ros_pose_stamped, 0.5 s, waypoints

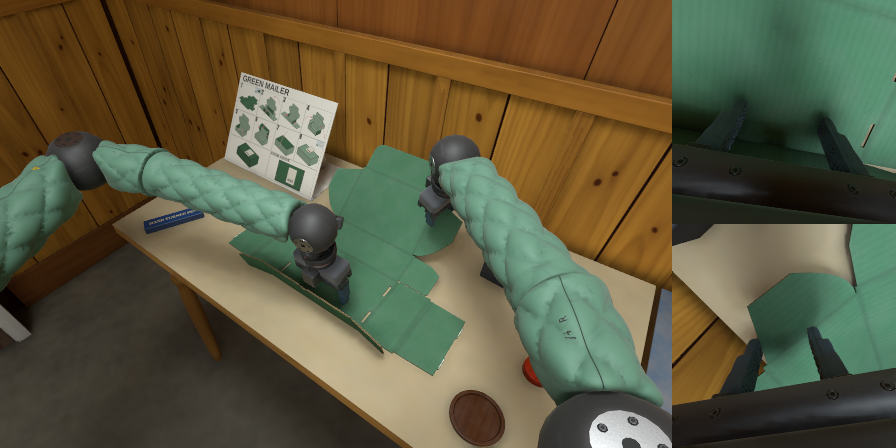R 1019 -135 105, 34 12 -93, -90 33 -28, 52. L 754 -12 16, 14 0 -99, -2 -100 0, 80. Base. Camera 361 -347 697, 57 45 -69, 60 -80 -2
right_pose: {position: {x: 1.0195, y: -0.1352, z: 0.1054}, orientation: {x: -0.575, y: 0.797, z: -0.050, w: 0.177}}
right_gripper: {position: 0.0515}
left_pose: {position: {x: 0.7540, y: -0.0119, z: 0.0159}, orientation: {x: 0.997, y: -0.011, z: 0.071, w: 0.001}}
left_gripper: {position: 0.0798}
base: {forward: 0.0000, left: 0.0000, turn_left: 0.000}

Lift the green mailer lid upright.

right_pose: {position: {x: 1.0339, y: -0.1351, z: 0.0933}, orientation: {x: -0.583, y: 0.805, z: 0.019, w: 0.108}}
right_gripper: {position: 0.0499}
left_pose: {position: {x: 0.7554, y: -0.0122, z: 0.0032}, orientation: {x: 0.997, y: -0.009, z: 0.073, w: 0.002}}
left_gripper: {position: 0.0799}
base: {forward: 0.0000, left: 0.0001, turn_left: 0.001}
